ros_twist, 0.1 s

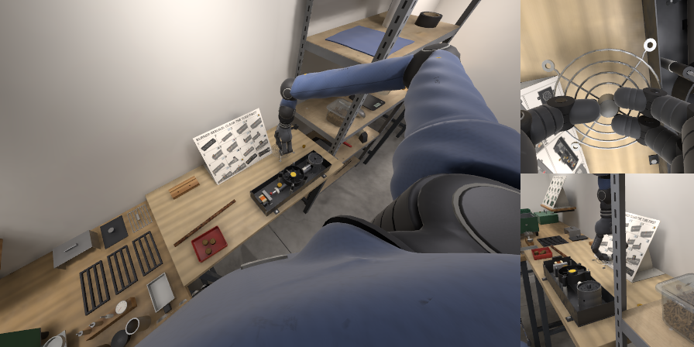R 709 -430 971, 1 0 -100, -100 3 -1, 12, tips 0 -19 159, 15 16 160, -15 15 161. Base. Head -24 55. Camera 124 -38 1724, 52 -23 -82, -41 -91 0

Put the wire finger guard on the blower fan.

twist: {linear: {x: -0.247, y: 0.010, z: 0.018}, angular: {x: 0.00, y: 0.00, z: 0.00}}
gripper: {position: 0.000}
thumb: {thumb_x: 0.000, thumb_y: 0.000, thumb_z: 0.000}
index: {index_x: 0.000, index_y: 0.000, index_z: 0.000}
middle: {middle_x: 0.000, middle_y: 0.000, middle_z: 0.000}
cmd_vel: {linear: {x: 0.000, y: 0.000}, angular: {z: 0.00}}
head: {pan: 0.00, tilt: 0.00}
